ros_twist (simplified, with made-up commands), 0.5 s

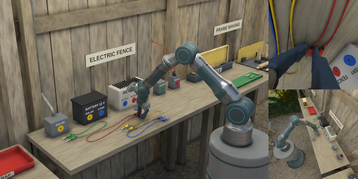R 674 -144 18, 25 -32 -92, 90 -29 34, 20. Base. Camera -191 1752 1111, 39 -83 -40, -90 -43 0

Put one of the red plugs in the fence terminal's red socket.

twist: {linear: {x: 0.000, y: 0.000, z: -0.006}, angular: {x: 0.01, y: -0.01, z: 0.00}}
gripper: {position: 0.012}
cmd_vel: {linear: {x: 0.000, y: 0.000}, angular: {z: 0.000}}
